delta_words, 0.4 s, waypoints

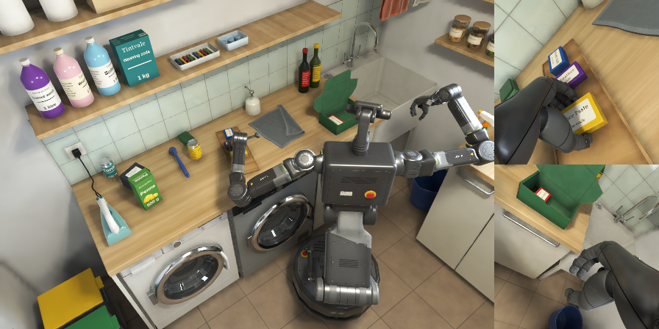R 777 1196 1445, 0 100 1, -48 -1 88, 25, tips 15 27 125, 24 67 125, 6 67 125, -10 40 66, -22 39 60. L -146 1376 1433, 0 100 0, 33 0 -94, 53, tips 15 -11 124, 21 -80 125, 4 -80 125, -13 -80 122, -27 -80 109. Base. Camera 1401, -5 72 70, 100 8 0

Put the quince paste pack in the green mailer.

R right 0 open 1t500500500i500500500m500500500r500500500l500500500 L right 0 close 17t501489499i500505500m501502500r500505500l500504500 B500500500
